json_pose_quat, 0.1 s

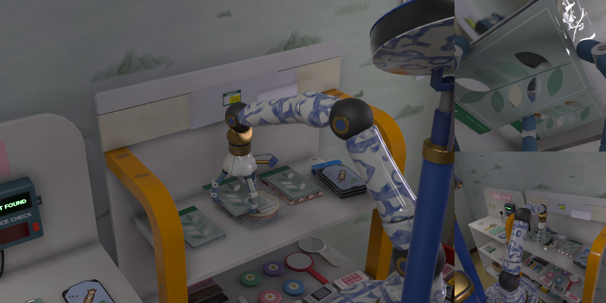R 561 144 68, 1 -1 -100, -47 88 -1, 115, tips 0 -72 147, 52 27 148, -58 31 147. Base. Camera -607 900 950, 75 -46 -47, -53 -85 -2
{"arm": {"position": [0.561, 0.144, 0.068], "rotation": [0.005, -0.242, 0.970, -0.006], "gripper": 0.115, "thumb": [0.000, -0.072, 0.147], "index": [0.052, 0.027, 0.148], "middle": [-0.058, 0.031, 0.147]}, "base": [0.000, 0.000, 0.000]}

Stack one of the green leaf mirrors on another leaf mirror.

{"arm": {"position": [0.561, 0.148, 0.068], "gripper": 0.100, "thumb": [0.000, -0.058, 0.149], "index": [0.046, 0.021, 0.148], "middle": [-0.046, 0.018, 0.148]}}
